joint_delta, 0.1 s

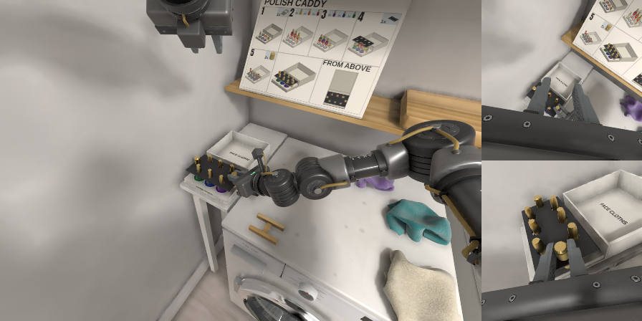R joints 88 26 -116 110 -2 -43 -79, 606 -8 75, 68 56 -46, 64 -77 0, 19. L joints 148 8 -105 100 -71 4 -3, 566 38 469, 78 -8 -63, -11 -99 -1, 35. Torso joints 703. Base. Head -3 41. Camera 134 -4 557, 75 -4 -66, -5 -100 0

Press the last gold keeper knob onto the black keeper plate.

R496500499497506501494491 B500500500 E500500
